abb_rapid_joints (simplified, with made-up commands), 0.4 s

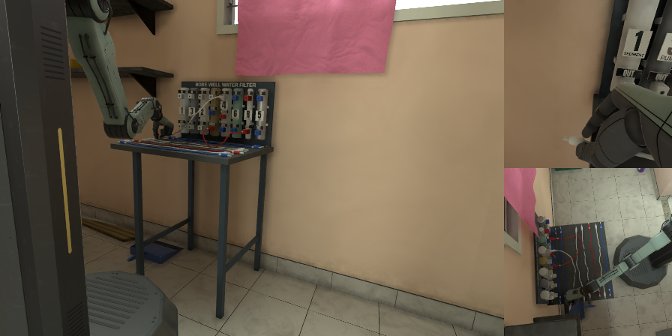R joints -17 27 83 -8 -59 48, 794 229 734, 29 43 -85, 92 -37 12, 2, tips 20 41 149, 21 71 150, 8 53 90, -13 48 80. Torso joints 449. Base. Camera -565 -648 887, 95 23 -20, 24 -97 5
MoveAbsJ [-16.8,27.3,83.3,-7.7,-58.6,48.5], v10, fine, tool0;
g_MoveTo 1.9;
Set_thumb [19.5,41.1,148.6];
Set_index [21.3,71.2,149.9];
Set_middle [8.2,52.9,89.6];
Set_ring [-13.3,48.4,79.8];
Set_torso [449.3];
Set_base [0.0,0.0,0.0];

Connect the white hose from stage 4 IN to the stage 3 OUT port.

MoveAbsJ [-22.4,35.2,74.5,-22.5,-69.7,52.0], v150, fine, tool0;
g_MoveTo 9.8;
Set_thumb [19.2,35.8,148.6];
Set_index [20.5,76.7,150.0];
Set_middle [8.2,52.9,89.7];
Set_ring [-13.3,48.5,79.3];
Set_base [-0.2,0.0,0.0];
